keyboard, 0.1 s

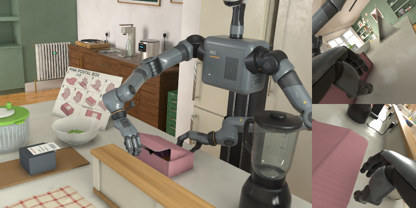R -76 627 1323, 6 100 7, 57 3 -82, 45, tips 17 16 123, 26 78 125, 6 77 124, -15 78 121. L 158 688 1482, -52 83 19, 78 55 -31, 30, tips 17 -23 124, 26 -70 125, 6 -70 125, -15 -70 121. Base. Camera 1644, 1 31 95, 100 -4 0

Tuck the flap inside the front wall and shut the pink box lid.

R> d5 f2 w5 i1 l1 x1 L> x1
